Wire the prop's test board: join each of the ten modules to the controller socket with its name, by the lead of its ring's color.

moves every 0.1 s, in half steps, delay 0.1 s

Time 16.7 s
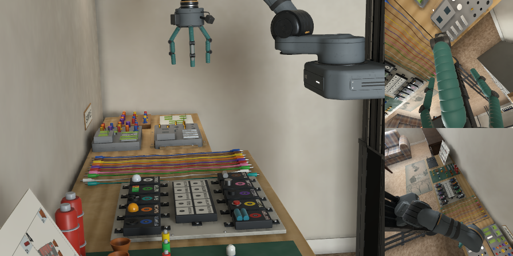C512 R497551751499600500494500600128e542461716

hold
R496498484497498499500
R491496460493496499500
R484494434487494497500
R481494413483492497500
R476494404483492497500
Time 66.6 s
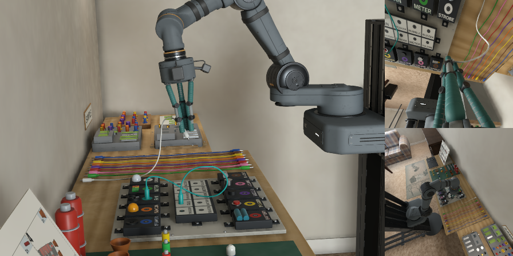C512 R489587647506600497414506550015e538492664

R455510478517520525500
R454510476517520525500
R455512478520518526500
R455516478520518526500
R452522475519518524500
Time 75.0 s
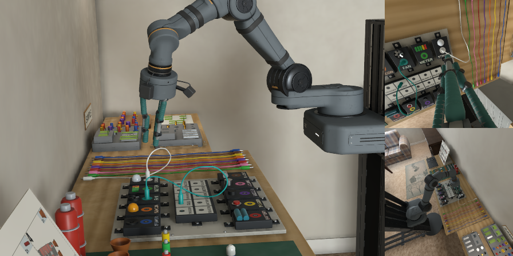C512 R466590638488598518450478584023e527501646

R468500552478528487500
R469500554477528489500
R471498553476528492500
R473500552474526493500
R472502550475526495500
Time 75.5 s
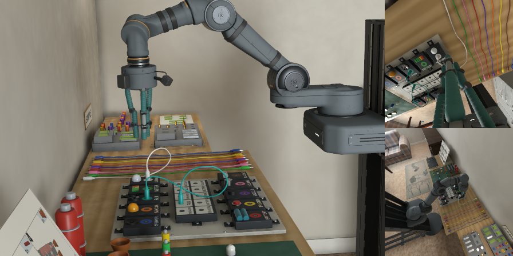C512 R458590652501600497473503596023e515509662

R470502551475528495500
R471502553474528497500
R471506553472528498500
R471506553473528500500
R471508553474526502500
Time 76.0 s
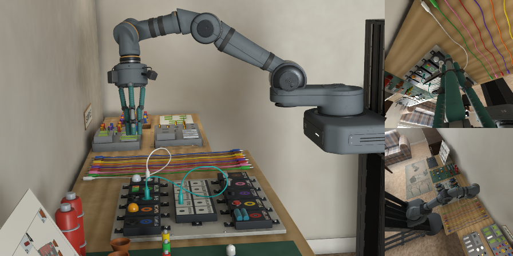C512 R450591667500596472499528596023e509519681

R473510552474526502500
R473510552475528504500
R471512553476528506500
R473512552474528506500
R473514552474528506500
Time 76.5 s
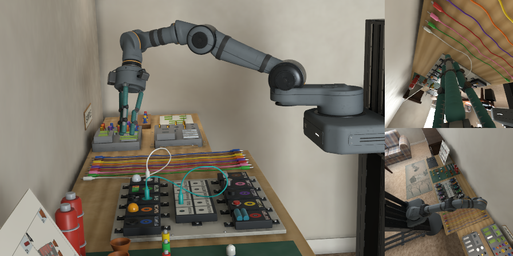C512 R443594681487586451522551583023e508528699

R474516554475528508500
R473516552477528512500
R474516551478528514500
R474516551478528514500
R474518554478528514500
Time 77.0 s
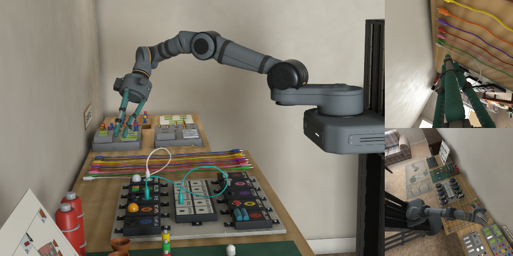C512 R435598696465571439535571562023e512533713

R473520549477526516500
R476528537478522518500
R478540523478518518500
R479546506480512517500
R482546496481506516500
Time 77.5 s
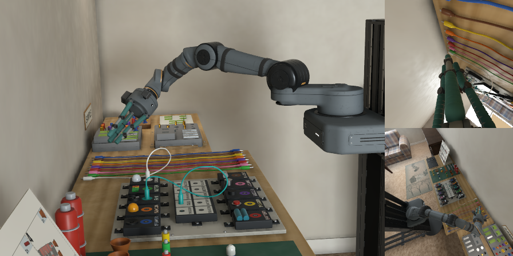C512 R429607705443550434532587538023e514545722

R488536490487502514500
R494526492493500508500
R498512496497500504500
hold
hold
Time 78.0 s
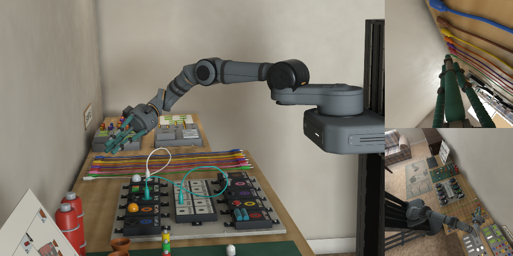C512 R427613703440541431526591531023e514555723

hold
R498504483499510498500
R498506465497520499500
R497506445500528500500
R498508438502536499500
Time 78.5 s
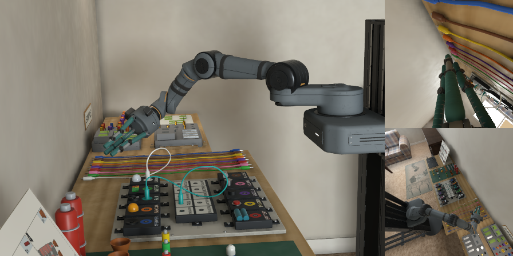C512 R427614697431540440530592526023e513545715

R499508436499538498500
R500510435499538498500
R500512437502538499500
R500512437502538499500
R498510438500536500500
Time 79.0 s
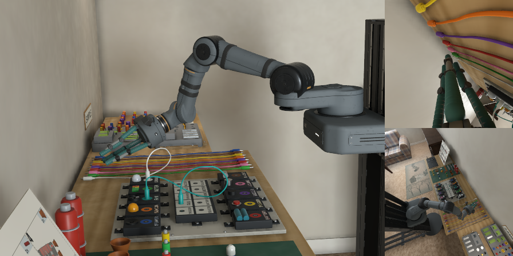C512 R427617679414540468538591514023e513534689

R497510441499536498500
R495508451499532498500
R496506462500524500500
R498504474500518500500
R497502481500512500500
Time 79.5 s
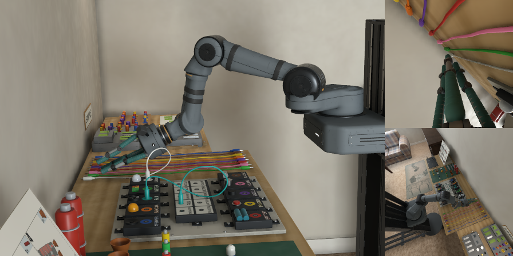C512 R427619667409541491541591503023e513534667

hold
R498500496500502500500
hold
hold
R483502497501502502500
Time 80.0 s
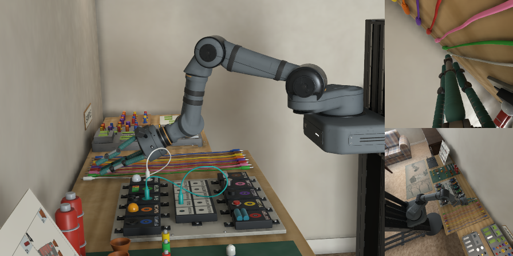C512 R426619665409541494541591502023e513534664

R467504497503504501500
R462508495502504499500
R464512496500504500500
R477514498
R489516501500502500500
